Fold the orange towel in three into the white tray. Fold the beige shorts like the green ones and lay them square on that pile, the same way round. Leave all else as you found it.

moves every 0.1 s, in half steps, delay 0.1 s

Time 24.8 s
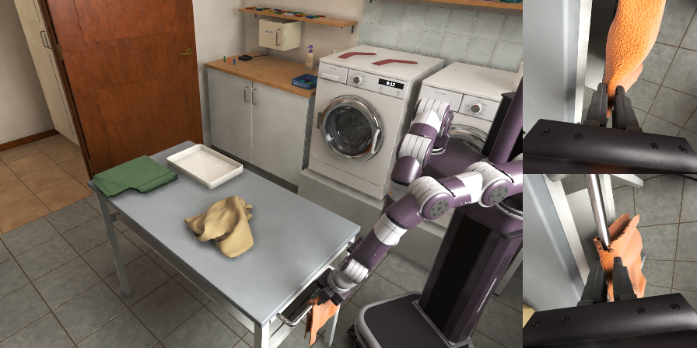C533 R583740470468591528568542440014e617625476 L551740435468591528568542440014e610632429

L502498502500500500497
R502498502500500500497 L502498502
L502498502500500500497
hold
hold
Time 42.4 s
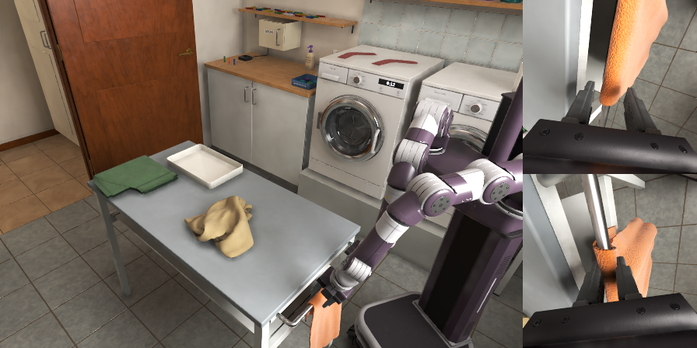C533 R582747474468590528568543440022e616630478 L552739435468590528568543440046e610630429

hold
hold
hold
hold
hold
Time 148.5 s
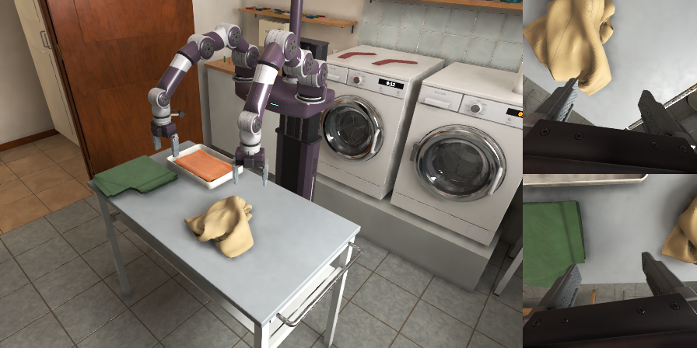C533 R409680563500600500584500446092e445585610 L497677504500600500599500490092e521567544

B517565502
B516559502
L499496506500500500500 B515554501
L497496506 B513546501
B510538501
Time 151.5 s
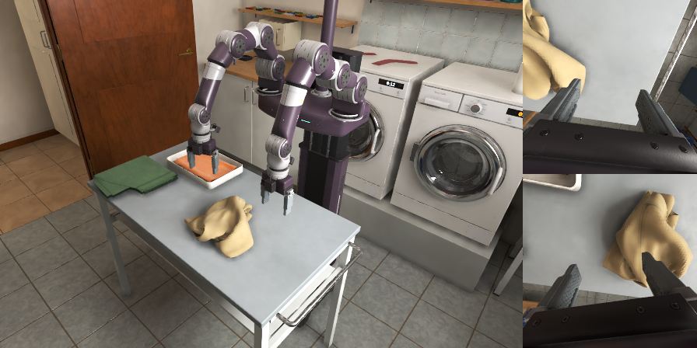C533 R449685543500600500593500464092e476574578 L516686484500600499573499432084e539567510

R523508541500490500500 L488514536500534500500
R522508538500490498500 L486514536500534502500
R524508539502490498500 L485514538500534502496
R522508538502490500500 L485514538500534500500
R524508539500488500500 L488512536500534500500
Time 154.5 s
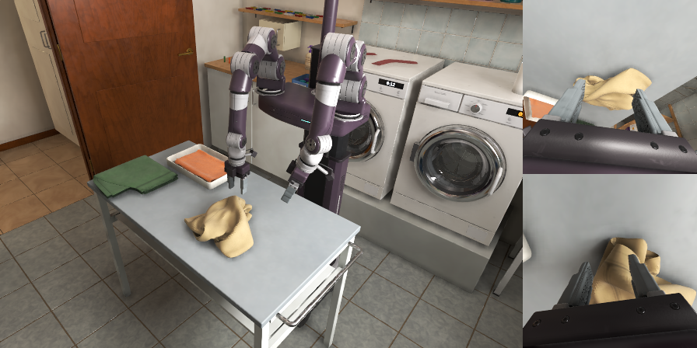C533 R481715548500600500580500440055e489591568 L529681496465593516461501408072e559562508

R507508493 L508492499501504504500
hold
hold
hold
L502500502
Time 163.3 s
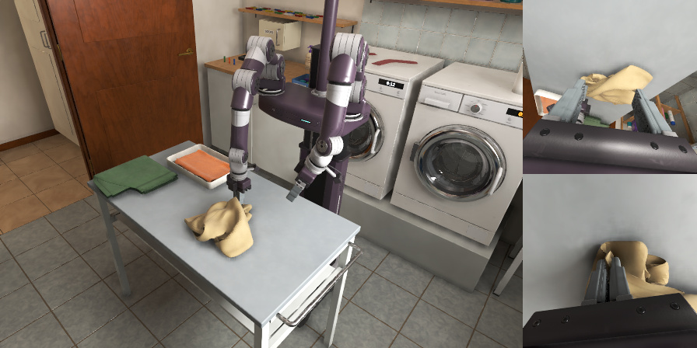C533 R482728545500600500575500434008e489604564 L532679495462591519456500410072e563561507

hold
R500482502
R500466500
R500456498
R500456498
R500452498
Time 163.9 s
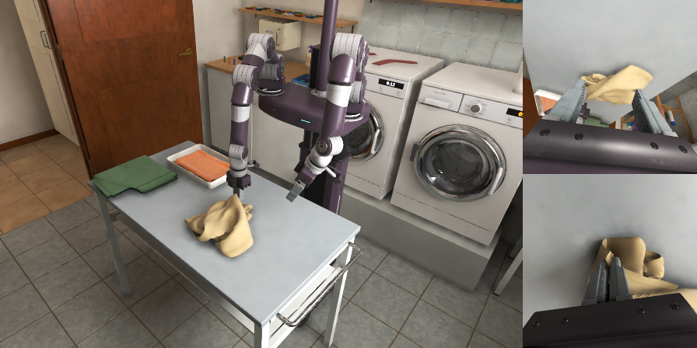C533 R482723545499600500575500434008e490599565 L532679495462591519456500410072e563561507

R500450498
R501448496
R501444494
R502440490
R502438486
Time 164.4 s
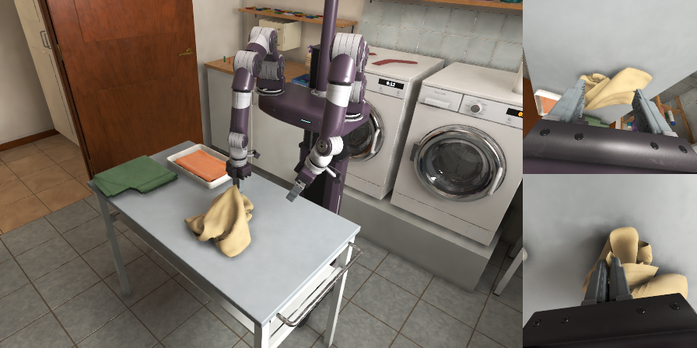C533 R482710543499600500575500434008e491587567 L532679495462591519456500410072e563561507

R503436482
R501432480
R504428478
R504430478
R502456488
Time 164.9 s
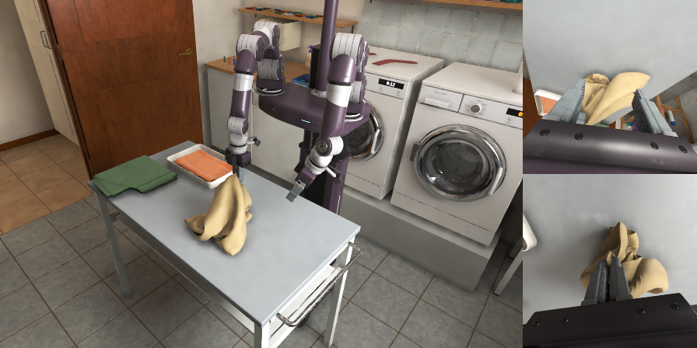C533 R482692538499600500575500434008e494574570 L532679495462591519456500410072e563561507

R501482496
hold
hold
hold
hold
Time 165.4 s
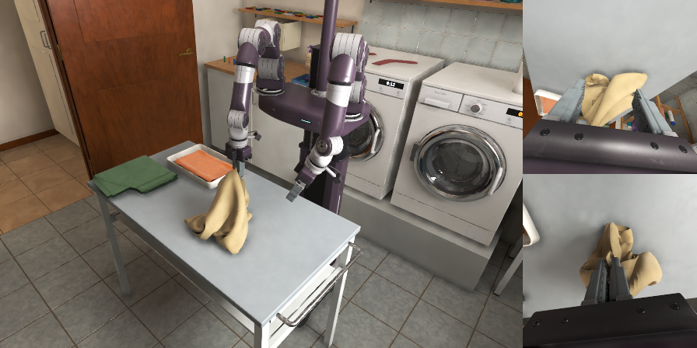C533 R483687536500600500575500434008e495571571 L532679495462591519456500410072e563561507

hold
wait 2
R500462498
R501424494
R503404494
R505406495
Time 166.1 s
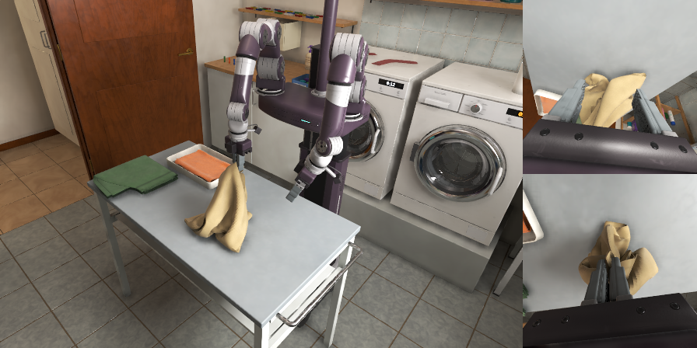C533 R483678535499600500575500434008e496566574 L532679495462591519456500410072e563561507

R503404492
R503406492
R503406492
R505406495
R505402495
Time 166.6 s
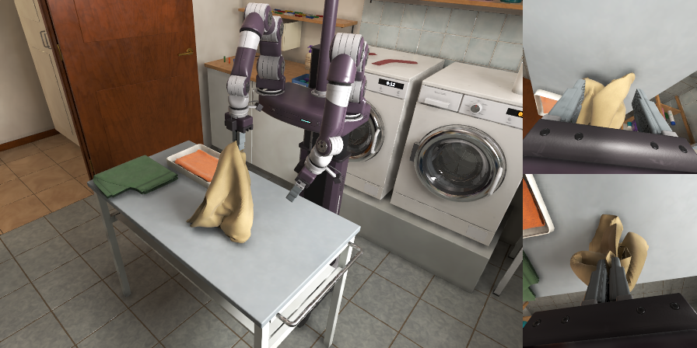C533 R484651533499600500575500434008e500550584 L532679495462591519456500410072e563561507

R505404495
R503412492
R501422494
R501438496
R502466498
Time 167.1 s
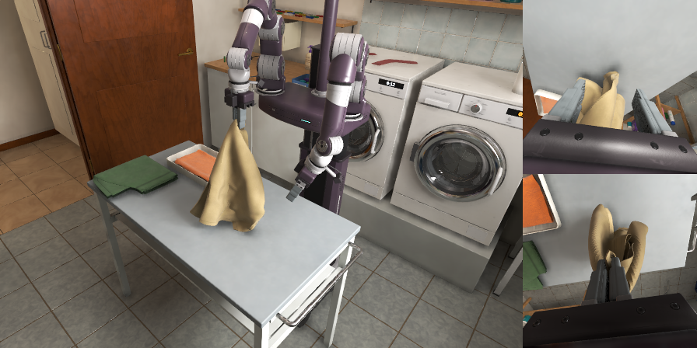C533 R484632531500600500575500434008e502543590 L532679495462591519456500410072e563561507

hold
hold
R499498504
hold
hold
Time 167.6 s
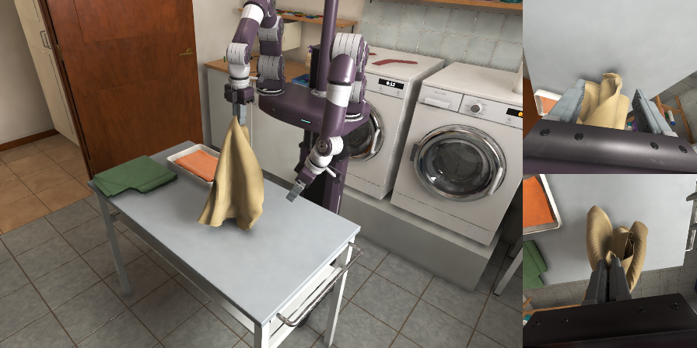C533 R485630531500600500575500434008e503541590 L532679495462591519456500410072e563561507

hold
R499498504
hold
hold
hold
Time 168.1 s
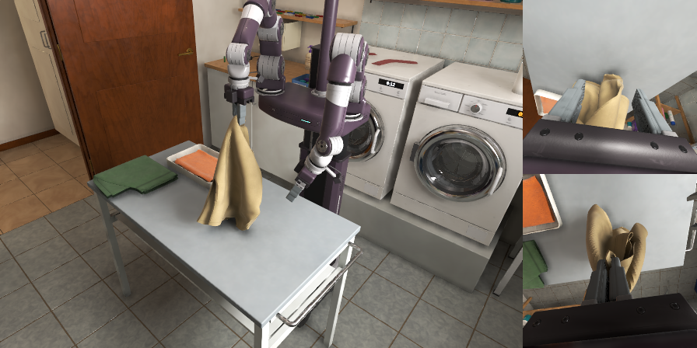C533 R485630531500600500575500434008e502541590 L532679495462591519456500410072e563561507

hold
hold
hold
Re499492496 Le500500502
hold
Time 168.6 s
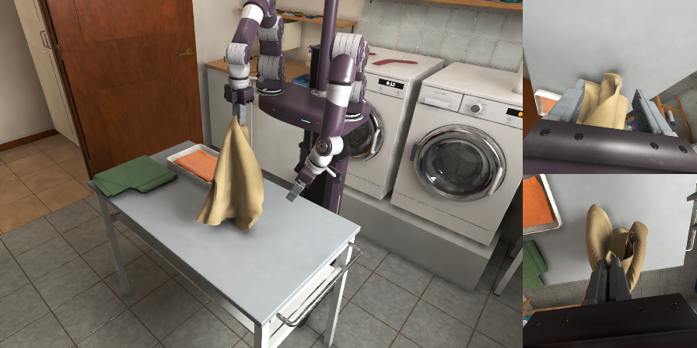C533 R485630531500600500575500434008e502541590 L532679495462591519456500410072e563561507

hold
hold
hold
hold
hold
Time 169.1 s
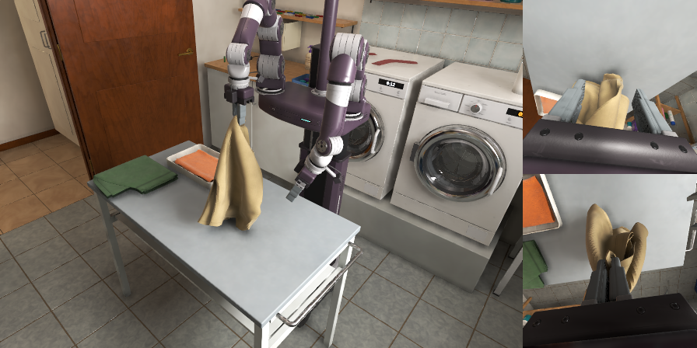C533 R485630531500600500575500434008e502540589 L532679495462591519456500410072e563561507

hold
hold
hold
hold
hold
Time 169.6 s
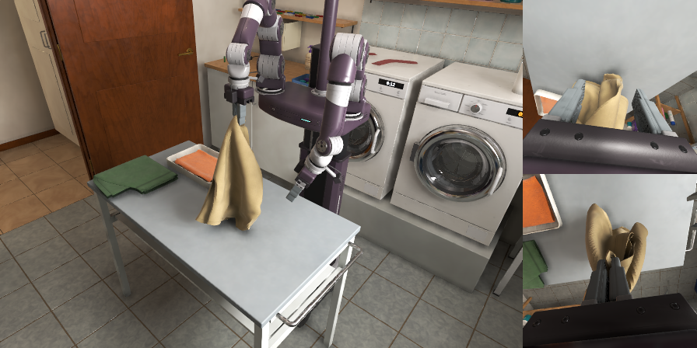C533 R485630531500600500575500434008e502540589 L532679495462591519456500410072e563561507

hold
hold
hold
hold
hold
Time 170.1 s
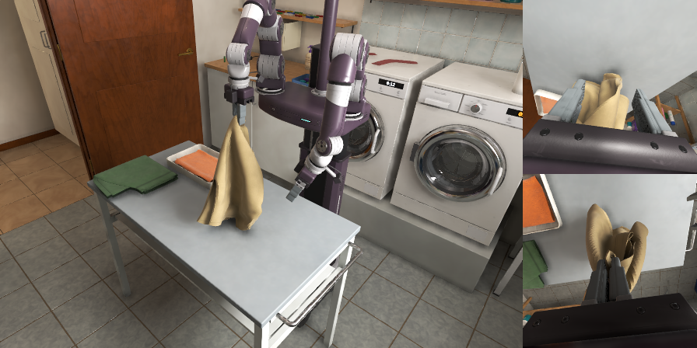C533 R485630531500600500575500434008e502540589 L532679495462591519456500410072e563561507

hold
hold
hold
hold
hold
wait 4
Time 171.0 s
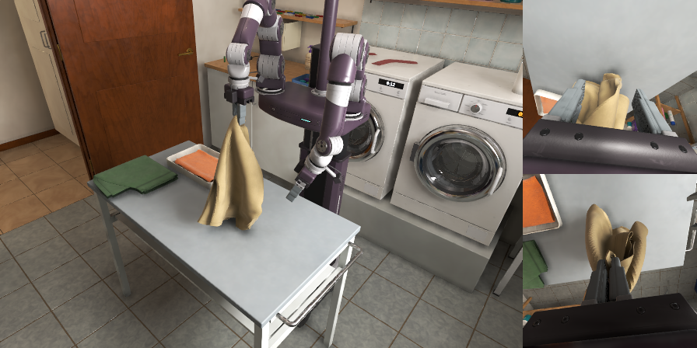C533 R485630531500600500575500434008e502540589 L532679495462591519456500410072e563561507

hold
hold
R477512506498510500500
R454530508498520500500
R443542510500524500500
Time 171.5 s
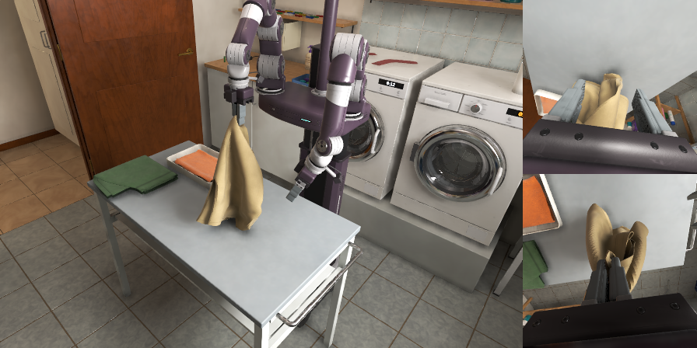C533 R483631531500600500574500432008e501540589 L533679495462591519456500410072e563561507

R443544510500526500500
R445542511498526502500
R447542511498524502500
R447544511500526502500
R445542511500526502500
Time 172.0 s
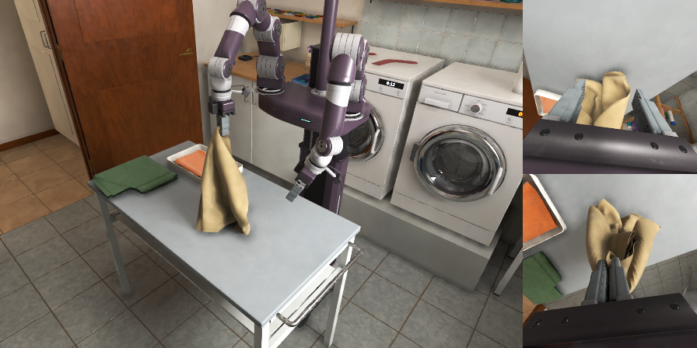C533 R469643533501600500557500418008e493546585 L532679495462591519456500410072e563561507

R446544509500526502500
R448546509500524502500
R450546510498524502500
R449546511498524502500
R450546510500520502500
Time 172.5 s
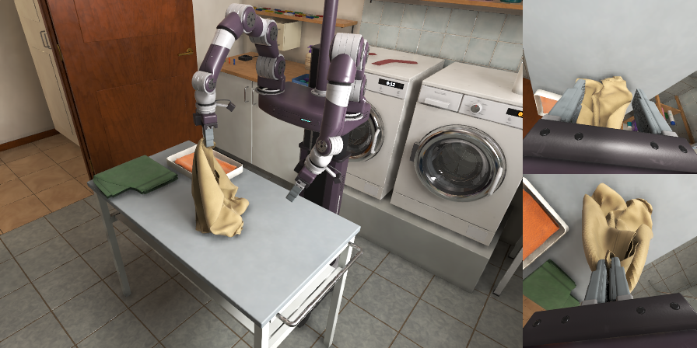C533 R453656536501600500534500406008e482555580 L532679495462591519456500410072e563561507

R452546510500516502500
R452548510500516502500
R452548510498518502500
R452548508498518502500
R452548508500516502500
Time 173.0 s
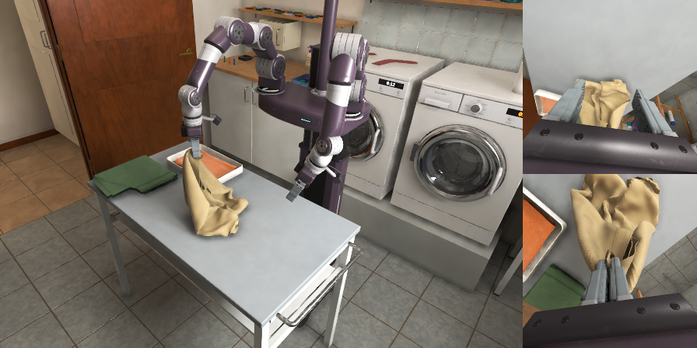C533 R440669538501600500519500402008e472566577 L532679495462591519456500410072e564561507

R452550510500516502500
R454550510500516502500
R454550508497516504500
R454552508497516504500
R456550511500516502500
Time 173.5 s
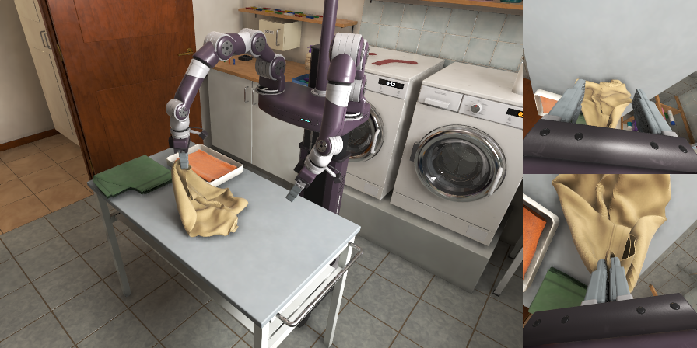C533 R429682540501600500506500400008e464577576 L532679495462591519456500410072e564561507

R456550511500516502500
R456552511500516502500
R456554511500516502500
R458554511498510502500
R458554511498504502500
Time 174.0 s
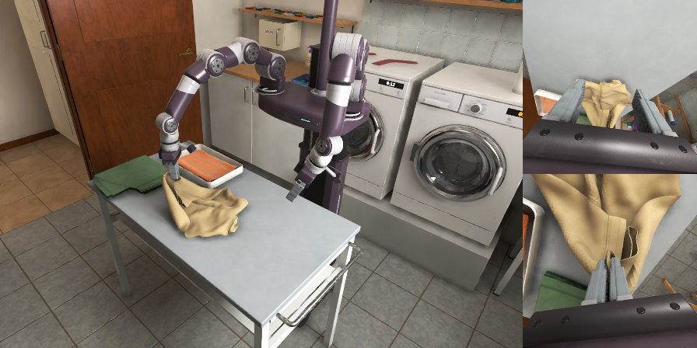C533 R417696542501600501491501400008e456592576 L532679495462591519456500410072e564561507

R459552511
R459554513e466558496
R459554513e469562501 Le500502498
R459560513
R457558513
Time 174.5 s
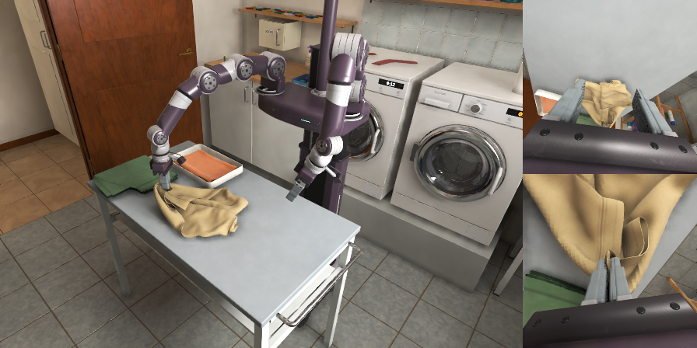C533 R405712546501600500489500401008e449615579 L532679495462591519456500410072e564561507

R467550515
R481532513499500504500
R495510505
hold
hold
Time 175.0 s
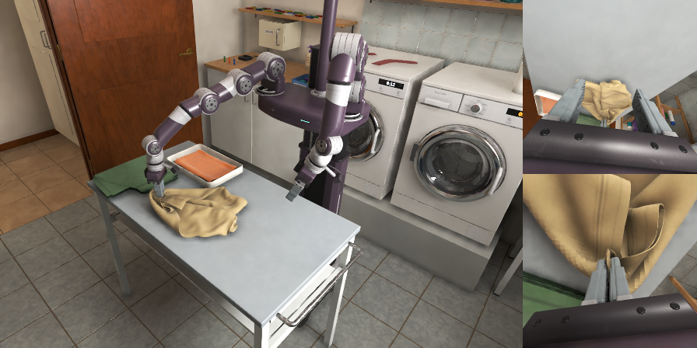C533 R399721548500600500489500401008e450629582 L532679495462591519456500410072e564561507

hold
hold
hold
hold
R504498503500500500540
R504498503500500500540
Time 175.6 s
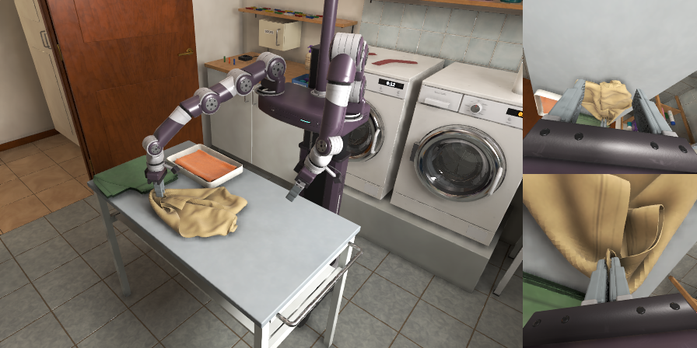C533 R399721548499600500490500401008e450629582 L532679495462591519456500410072e564561507

R502498502500500500537
hold
hold
hold
hold
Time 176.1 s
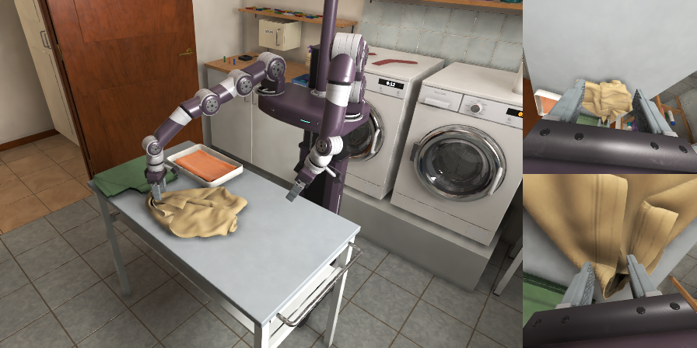C533 R399721548499600500490500401050e450631582 L532679495462591519456500410072e564561507

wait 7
R508470499
R516444499500500500503
R525432496
R533444498500500498510
R539452495500498498500
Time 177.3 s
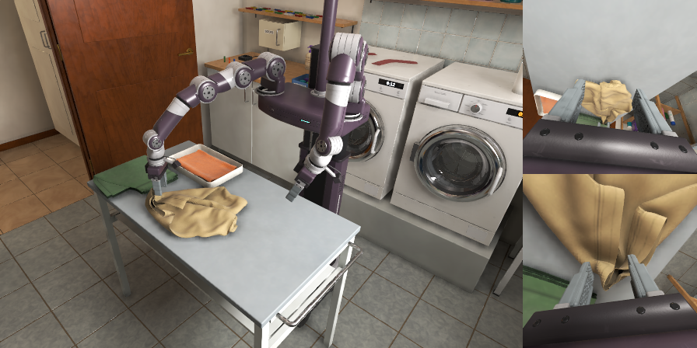C533 R402713547499600500490500401053e448614580 L532679495462591519456500410072e564561507

R548460494500494498510
R555466489
R559468486500494500511
R566472485500494498500
R568474483500494498510
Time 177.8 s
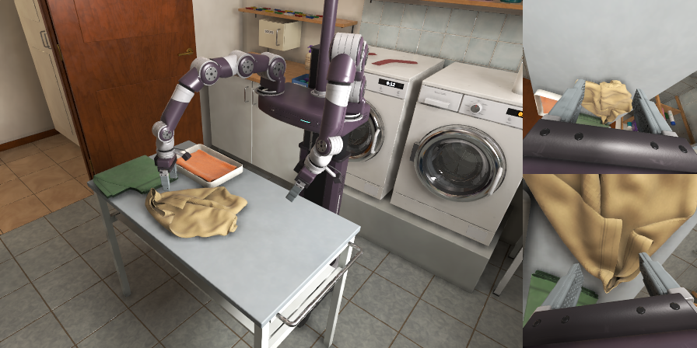C533 R414703544499600499493499400084e452596575 L532679495462591519456500410072e563561507

R568478485502494498500
R566480485502494500500
R563480487500494500500
R563482489500492498500
R563484491500492498500
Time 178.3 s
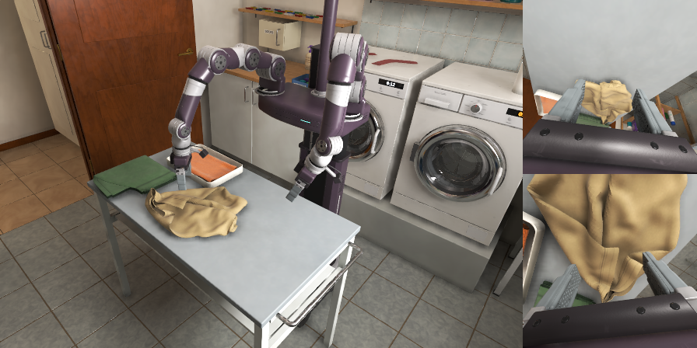C533 R431698539499600500499500400094e461585570 L532679495462591519456500410072e563561507

R563486491500492498500
R565488491500492498500
R562490493500492500500
R539494497
hold
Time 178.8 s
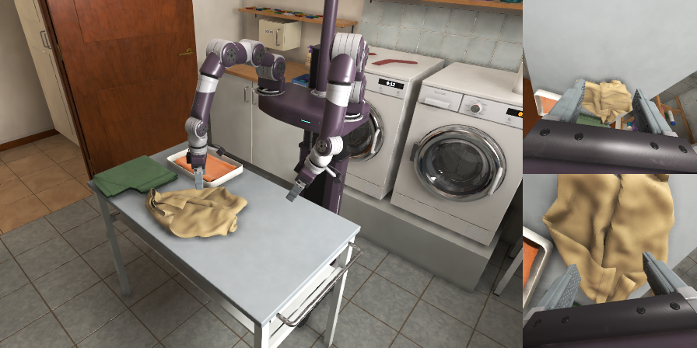C533 R447695536499600500506500400094e469579566 L532679495462591519456500410072e563561507

R502498502
hold
hold
hold
R502498500
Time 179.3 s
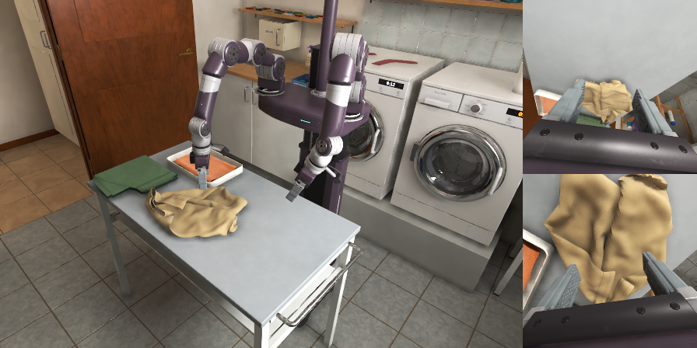C533 R449695536499600500506500400094e470578566 L532679495462591519456500410072e563561507

hold
R502498500
hold
hold
hold
B501496500
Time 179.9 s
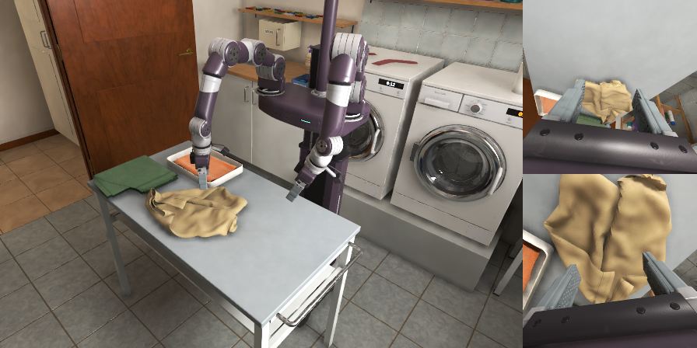C533 R449695536499600500506500400094e471578566 L532679495462591519456500410072e563561507

B503486500
B506471500
R493500507498500498500 B509456500
B512446500
B512443500
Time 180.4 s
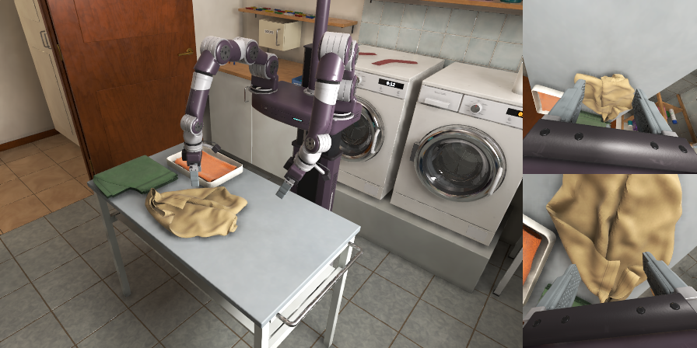C533 R437694542500600500507500400094e461578571 L521679501462590519456500410072e553561513

B512446501
B510452501
B508465500
B504479500
hold
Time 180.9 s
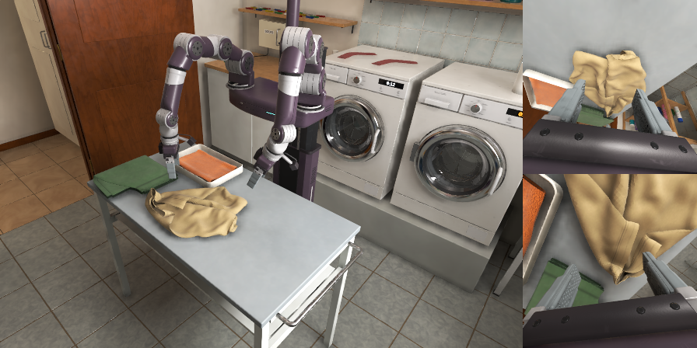C533 R415695554500600500507500400094e438578584 L498678514462591518456500410072e531561525

hold
hold
hold
hold
hold
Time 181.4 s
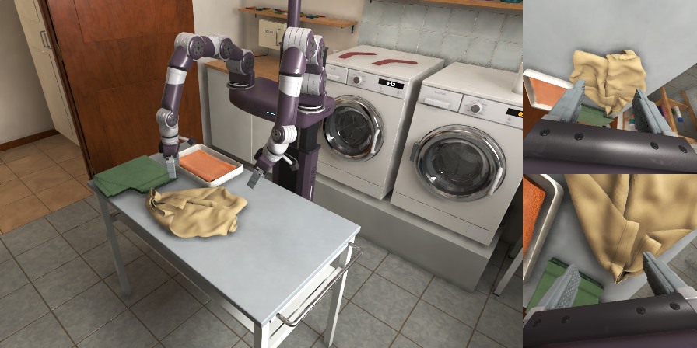C533 R415694554500600500507500400094e436578584 L499679513462590519456500410072e530561526

hold
hold
hold
R506498511498486502497 L473510505500488498496
R508498522498472502500 L444522508500476498494
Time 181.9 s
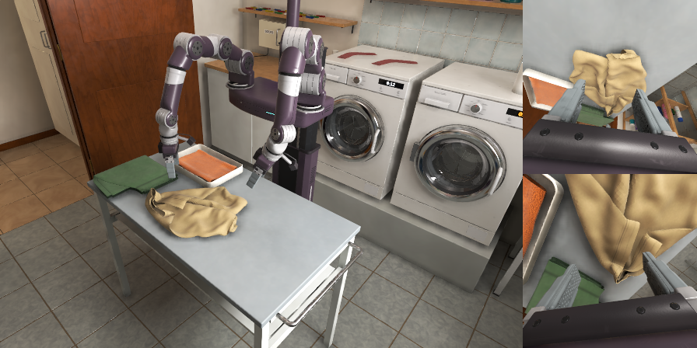C533 R415694554500600500508500400092e436578584 L498679514462591518457500410072e530561526

R507498528497468504497 L431528512500470498500
R507500530497466504495 L429528512498470498500
R509498528495466503500 L431526510499470496500
R511498528498466502497 L434526509500470498496
R512496526497466504500 L431528510500470498500
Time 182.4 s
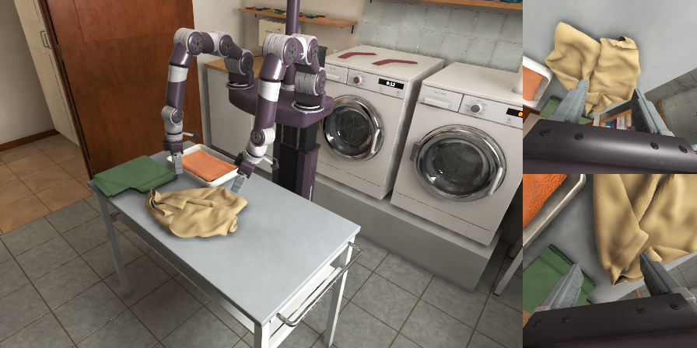C533 R417694561497600496537497407083e437575587 L480686516461592509482502402062e517567530

R512498526497466504497 L431528510500468498500
R510498526497466504500 L431526510498468498500
R509498528498468502497 L432528508498470498496
R511498528498468502500 L434526509498470498500
R512498526497466504497 L434526509500470498500
